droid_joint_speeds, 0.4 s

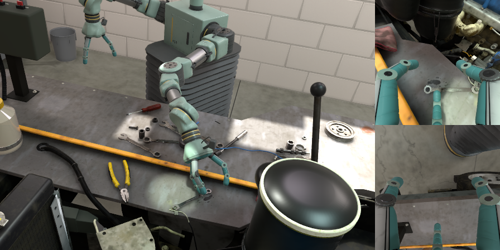R joints 113 25 -97 90 -107 114 116, 506 -111 121, 0 0 -100, 0 100 0, 142, tips 0 -82 147, 71 41 147, -71 41 147. L joints 84 8 84 58 70 50 -43, 579 712 33, 15 78 -61, 83 23 50, 87, tips 0 50 146, 44 -25 147, -45 -28 147. Torso joints 176. Camera 1146 1162 796, -56 -57 -60, -75 65 9

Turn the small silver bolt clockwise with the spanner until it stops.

[0.00, 0.00, 0.00, 0.00, 0.00, 0.00, 0.00, 0.00, 0.000, 0.000, 0.000, 0.000, 0.000, 0.000, 0.000, 0.000, 0.000, 0.00, 0.01, 0.01, 0.00, 0.01, -0.01, -0.01, 0.49, 0.000, 0.000, 0.000, 0.000, 0.000, 0.000, 0.003, 0.007, -0.003, 0.000]
